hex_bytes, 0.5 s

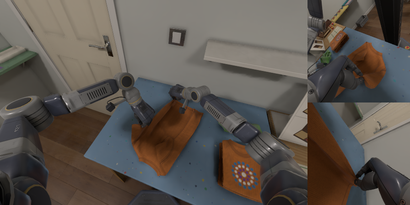R 130 609 545, 11 91 39, -81 -15 57, 0, tips 13 37 125, 17 51 126, 7 45 63, -10 43 56, -22 42 51. L -52 552 322, -9 99 7, -80 -11 59, 0, tips 12 -35 124, 18 -49 125, 6 -45 63, -10 -43 56, -22 -42 50. Base. Camera 1459, 0 77 64, 100 0 0

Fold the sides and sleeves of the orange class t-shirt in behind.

8017347E76F27FF82BFFF80080080080080080080080080080080080080080080080958F7C25D7802802FEF800800800800800800800800800800800800800800800800800800
